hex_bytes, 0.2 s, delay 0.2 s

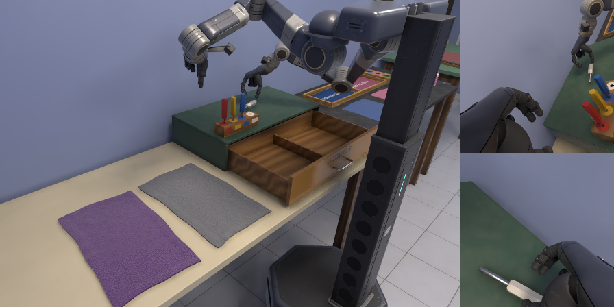R 118 564 1584, -7 99 -13, -84 1 54, 46, tips 15 17 125, 24 77 125, 7 77 126, -10 40 66, -22 39 60. L -83 380 1196, -2 95 31, 4 31 -95, 46, tips 15 -17 124, 24 -78 125, 6 -77 125, -10 -40 66, -21 -39 60. Base. Camera 1538, 2 49 87, 100 -4 0

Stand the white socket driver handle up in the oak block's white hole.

8057FF80880C8007FB87480080080080080080080080080080080080080080080080080080080080080084D800800800800800800800800800800800800800800800800800800
